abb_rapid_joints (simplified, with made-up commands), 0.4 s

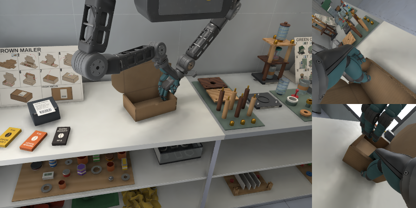R joints 50 34 -129 96 22 -8 11, 181 -78 25, 0 0 -100, -16 99 0, 4, tips 15 44 121, 20 63 124, 4 64 124, -13 63 121. L joints -15 24 -62 117 10 -66 -44, 118 -27 135, 15 16 -97, 22 96 20, 50, tips 15 -14 125, 21 -79 126, 4 -79 125, -13 -80 122. Torso joints 608. Base. Camera -872 456 762, 77 -33 -55, -37 -93 5
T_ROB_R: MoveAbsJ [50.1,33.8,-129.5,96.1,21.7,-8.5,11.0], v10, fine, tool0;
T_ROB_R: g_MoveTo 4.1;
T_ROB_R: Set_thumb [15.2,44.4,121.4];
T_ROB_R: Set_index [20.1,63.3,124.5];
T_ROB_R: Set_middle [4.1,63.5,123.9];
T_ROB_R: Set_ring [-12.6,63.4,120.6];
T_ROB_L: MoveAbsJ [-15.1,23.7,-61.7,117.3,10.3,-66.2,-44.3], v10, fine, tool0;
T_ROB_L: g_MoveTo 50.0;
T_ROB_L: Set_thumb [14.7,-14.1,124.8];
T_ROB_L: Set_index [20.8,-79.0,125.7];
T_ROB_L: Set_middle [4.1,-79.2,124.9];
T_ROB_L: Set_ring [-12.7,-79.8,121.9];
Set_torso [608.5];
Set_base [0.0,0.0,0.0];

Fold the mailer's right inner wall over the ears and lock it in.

T_ROB_R: MoveAbsJ [49.9,33.8,-129.3,95.9,21.5,-8.4,10.9], v10, fine, tool0;
T_ROB_R: g_MoveTo 0.0;
T_ROB_R: Set_thumb [17.4,60.8,113.9];
T_ROB_R: Set_index [19.8,48.5,119.4];
T_ROB_R: Set_middle [4.6,58.8,121.4];
T_ROB_R: Set_ring [-12.5,61.5,119.9];
T_ROB_L: MoveAbsJ [-11.3,10.9,-65.6,107.6,-0.6,-81.9,-37.0], v150, fine, tool0;
T_ROB_L: Set_thumb [14.8,-14.2,124.9];
T_ROB_L: Set_index [20.8,-79.2,125.7];
T_ROB_L: Set_middle [4.1,-79.4,124.7];
T_ROB_L: Set_ring [-12.7,-79.9,121.9];
Set_base [0.0,-0.2,0.0];
